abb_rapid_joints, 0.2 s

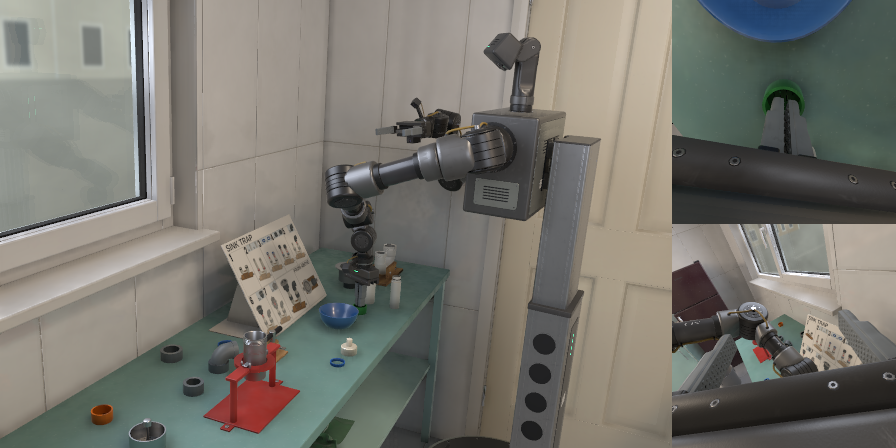R joints 53 25 -21 140 -65 -18 -75, 446 -16 561, 35 94 -7, 93 -35 -9, 110. L joints 71 15 -116 89 -59 -17 54, 447 133 37, 0 0 -100, 94 -34 0, 3. Torso joints 847. Camera -394 1822 779, 47 -84 -25, -87 -50 5
T_ROB_R: MoveAbsJ [52.8,25.2,-21.0,139.7,-64.8,-17.7,-74.7], vmax, fine, tool0;
T_ROB_R: g_MoveTo 110.0;
T_ROB_L: MoveAbsJ [71.5,15.2,-115.6,89.4,-59.2,-17.4,53.9], vmax, fine, tool0;
T_ROB_L: g_MoveTo 3.3;
Set_torso [847.4];

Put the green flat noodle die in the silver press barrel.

T_ROB_L: MoveAbsJ [70.5,15.0,-115.9,87.9,-58.1,-17.7,52.6], vmax, fine, tool0;
T_ROB_L: g_MoveTo 18.3;
